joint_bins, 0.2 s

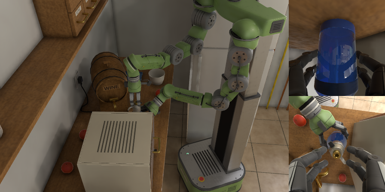R joints -25 32 50 31 61 -149 14, 583 42 248, -1 0 -100, 29 96 0, 44, tips 19 -30 146, 18 30 146, -18 30 147, -18 -30 147. L joints -36 -6 18 83 110 71 134, 580 42 83, 83 22 -51, -26 97 0, 79, tips 18 48 146, 18 -47 146, -18 -46 146, -18 46 146. Torso joints 821. Base. Camera 849 1197 1286, -20 -74 -65, -95 30 -4

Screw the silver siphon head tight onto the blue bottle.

128 128 127 128 128 128 56 90 128 128 128 128 128 128 128 128 128 128 128 128 128 129 126 130 128 129 127 131 128 128 128 128 128 128 128 128 128 128 128 128 127 128 128 128
